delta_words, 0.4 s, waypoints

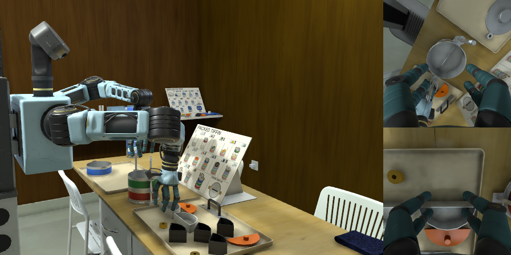R -95 483 1231, -14 99 -7, -49 0 87, 55, tips 19 -35 131, 19 35 131, -19 35 131, -19 -35 131. L -197 323 1400, 0 100 0, 44 0 90, 65, tips 19 41 131, 19 -41 131, -19 -41 131, -19 41 131. Base. Camera 524, 0 16 99, 100 -1 0

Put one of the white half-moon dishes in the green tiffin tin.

R down 3 tipaway 0 close 1t500500500i500500500m500501500r500499500 L left 58 up 10 away 73 tipaway 0 open 1t500500500i500500500m500500500r500501500 B500500500
